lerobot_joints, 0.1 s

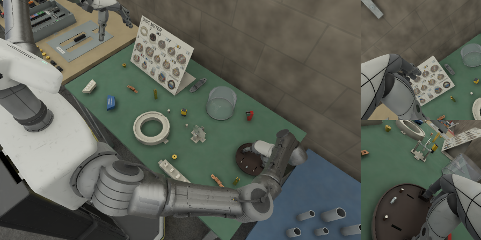R joints 43 53 -45 59 109 -75 -89, 636 -418 37, 0 2 -100, 2 100 2, 65, tips 10 -4 134, 16 106 136, 7 48 68, -11 47 60. L joints 91 82 -43 127 -88 97 -112, 438 214 531, 0 0 -100, -100 0 0, 104, tips 9 10 133, 25 -112 135, 6 -113 135, -11 -113 131. Torso joints 873. Base. Camera 80 -446 1044, 39 37 -84, 69 -73 1
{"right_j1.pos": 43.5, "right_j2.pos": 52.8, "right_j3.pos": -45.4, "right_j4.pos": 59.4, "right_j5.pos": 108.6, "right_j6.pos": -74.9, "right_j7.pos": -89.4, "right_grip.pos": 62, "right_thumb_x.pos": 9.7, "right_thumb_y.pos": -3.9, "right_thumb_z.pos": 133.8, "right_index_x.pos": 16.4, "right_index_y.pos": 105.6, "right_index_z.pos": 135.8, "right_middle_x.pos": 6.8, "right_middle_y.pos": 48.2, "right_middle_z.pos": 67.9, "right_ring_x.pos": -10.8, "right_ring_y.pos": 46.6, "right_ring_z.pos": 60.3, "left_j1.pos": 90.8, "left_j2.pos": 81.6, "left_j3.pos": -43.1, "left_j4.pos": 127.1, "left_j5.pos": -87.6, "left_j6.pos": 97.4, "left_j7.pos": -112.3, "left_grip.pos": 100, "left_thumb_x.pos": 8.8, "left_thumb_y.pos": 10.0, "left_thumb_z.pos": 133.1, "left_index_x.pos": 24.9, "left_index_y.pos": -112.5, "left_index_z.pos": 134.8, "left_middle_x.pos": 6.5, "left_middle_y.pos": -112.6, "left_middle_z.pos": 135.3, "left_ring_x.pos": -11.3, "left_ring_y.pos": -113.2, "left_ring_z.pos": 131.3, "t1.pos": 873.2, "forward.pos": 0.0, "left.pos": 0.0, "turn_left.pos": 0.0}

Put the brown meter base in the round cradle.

{"right_j1.pos": 43.4, "right_j2.pos": 53.3, "right_j3.pos": -45.3, "right_j4.pos": 60.2, "right_j5.pos": 108.7, "right_j6.pos": -74.9, "right_j7.pos": -89.0, "right_grip.pos": 47, "right_thumb_x.pos": 10.5, "right_thumb_y.pos": 25.3, "right_thumb_z.pos": 134.6, "right_index_x.pos": 17.1, "right_index_y.pos": 78.7, "right_index_z.pos": 137.6, "right_middle_x.pos": 6.8, "right_middle_y.pos": 47.6, "right_middle_z.pos": 68.4, "right_ring_x.pos": -10.8, "right_ring_y.pos": 45.9, "right_ring_z.pos": 60.7, "left_j1.pos": 90.7, "left_j2.pos": 81.6, "left_j3.pos": -43.0, "left_j4.pos": 127.2, "left_j5.pos": -87.6, "left_j6.pos": 97.4, "left_j7.pos": -112.3, "left_grip.pos": 100, "left_thumb_x.pos": 8.8, "left_thumb_y.pos": 10.0, "left_thumb_z.pos": 133.1, "left_index_x.pos": 24.9, "left_index_y.pos": -112.5, "left_index_z.pos": 134.8, "left_middle_x.pos": 6.5, "left_middle_y.pos": -112.6, "left_middle_z.pos": 135.3, "left_ring_x.pos": -11.3, "left_ring_y.pos": -113.2, "left_ring_z.pos": 131.3, "t1.pos": 873.4, "forward.pos": -0.1, "left.pos": 0.0, "turn_left.pos": 0.0}
